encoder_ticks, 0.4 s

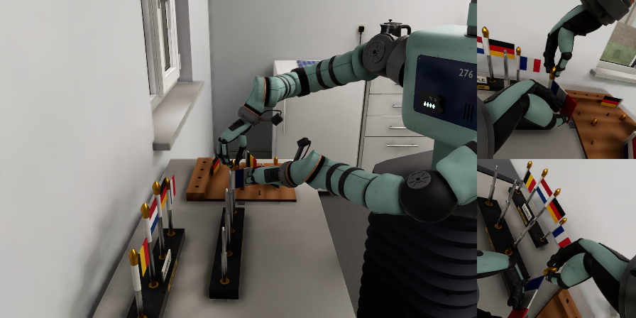R joints 23 68 -22 122 68 -87 75, 459 -318 165, 0 0 -100, 100 -5 0, 8, tips 11 28 104, 22 47 105, 6 49 105. L joints 63 -2 -78 72 13 -34 135, 391 -300 116, -20 -83 -53, -97 23 0, 13, tips 13 -26 105, 18 -52 105, 4 -52 105. Torso joints 273. Base. Camera 841 601 589, -37 -85 -38, -92 40 -1
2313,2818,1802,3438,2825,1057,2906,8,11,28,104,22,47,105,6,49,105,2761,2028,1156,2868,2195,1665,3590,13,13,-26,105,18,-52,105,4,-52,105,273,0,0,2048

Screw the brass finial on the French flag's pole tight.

2325,2802,1784,3450,2799,986,3024,0,17,52,93,18,35,100,5,38,99,2761,2028,1156,2868,2196,1663,3590,13,13,-27,105,18,-52,105,4,-52,105,273,0,0,2048
